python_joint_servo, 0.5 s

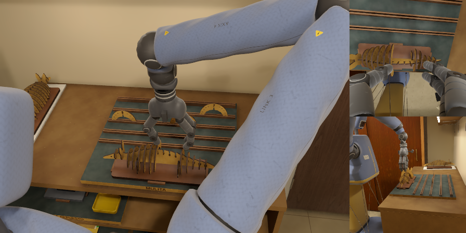R joints 138 33 -125 128 -64 26 -91, 588 -160 167, 0 -5 -100, -1 -100 5, 74, tips 0 -49 176, 15 48 178, -15 48 178. Torso joints 590. Base. Camera -147 -307 905, 75 14 -65, 15 -99 -4
arm.servo_j([2.403, 0.569, -2.181, 2.238, -1.122, 0.462, -1.586])
arm.gripper.move(0.074)
arm.move_thumb(0.000, -0.049, 0.176)
arm.move_index(0.015, 0.048, 0.178)
arm.move_middle(-0.015, 0.048, 0.178)
torso.move(0.590)
base.move(0.000, 0.000, 0.000)

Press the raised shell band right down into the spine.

arm.servo_j([2.382, 0.562, -2.187, 2.245, -1.119, 0.435, -1.577])
arm.gripper.move(0.077)
arm.move_thumb(0.000, -0.050, 0.177)
base.move(0.000, 0.000, 0.001)
